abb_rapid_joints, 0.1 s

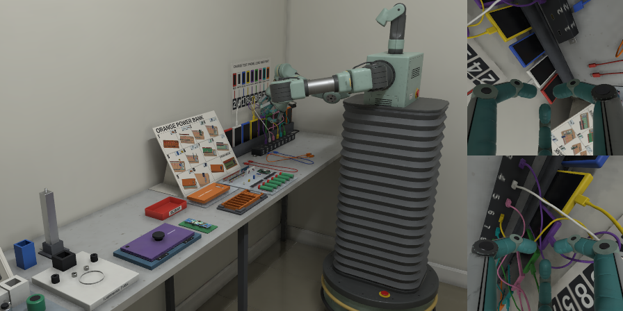R joints 63 3 -34 66 64 -121 71, 700 -87 196, 41 0 -91, 91 1 41, 28, tips 0 -22 132, 19 11 132, -18 11 133. L joints 80 37 -89 120 67 -103 119, 579 140 218, 71 1 -71, -71 -1 -71, 27, tips 0 21 133, 19 -11 132, -19 -11 133. Torso joints 386. Base. Camera -487 2041 679, 53 -80 -29, -84 -55 0
T_ROB_R: MoveAbsJ [62.7,2.9,-34.4,66.4,64.3,-120.6,70.7], vmax, fine, tool0;
T_ROB_R: g_MoveTo 27.5;
T_ROB_R: Set_thumb [0.0,-22.0,132.5];
T_ROB_R: Set_index [19.0,11.0,132.4];
T_ROB_R: Set_middle [-18.5,10.7,132.7];
T_ROB_L: MoveAbsJ [79.9,36.6,-89.4,120.4,67.5,-103.4,118.7], vmax, fine, tool0;
T_ROB_L: g_MoveTo 26.9;
T_ROB_L: Set_thumb [0.0,21.2,132.7];
T_ROB_L: Set_index [18.6,-10.6,132.5];
T_ROB_L: Set_middle [-18.7,-11.0,132.9];
Set_torso [385.7];
Set_base [0.0,0.0,0.0];

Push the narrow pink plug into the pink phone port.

T_ROB_R: MoveAbsJ [62.3,3.0,-34.1,67.8,65.0,-122.2,71.8], vmax, fine, tool0;
T_ROB_R: g_MoveTo 27.6;
T_ROB_R: Set_index [19.4,10.7,132.4];
T_ROB_R: Set_middle [-18.6,10.8,132.6];
T_ROB_L: g_MoveTo 26.8;
T_ROB_L: Set_thumb [0.0,20.5,132.9];
T_ROB_L: Set_index [18.8,-10.6,132.4];
T_ROB_L: Set_middle [-18.8,-11.1,132.8];
Set_base [-0.1,0.0,0.0];
